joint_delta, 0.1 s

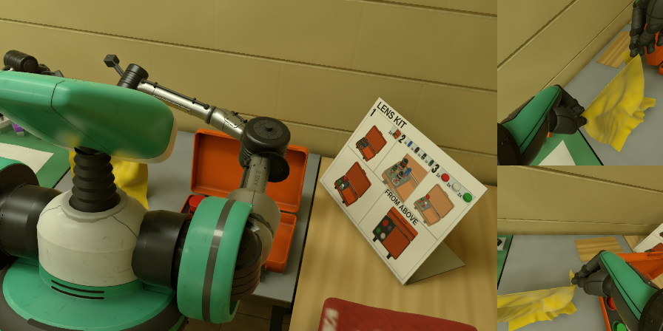R joints 104 5 -82 84 60 -92 116, 546 128 221, 5 37 -93, 85 -51 -16, 0, tips 15 55 121, 23 48 125, 6 49 125, -13 47 122, -28 49 109. L joints 58 62 -27 98 79 -82 6, 551 315 202, -9 -12 -99, -94 34 5, 0, tips 13 -41 124, 21 -49 125, 5 -47 125, -13 -47 122, -27 -49 109. Torso joints 205. Base. Camera -478 -336 950, 78 14 -60, 21 -98 5

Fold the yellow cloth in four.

R508496524528516446598501t504528482i495479489m498489494r500500500l500500500 L492530524535535484503500t507460477i497524487m500511494l500499500 T501 B500500500
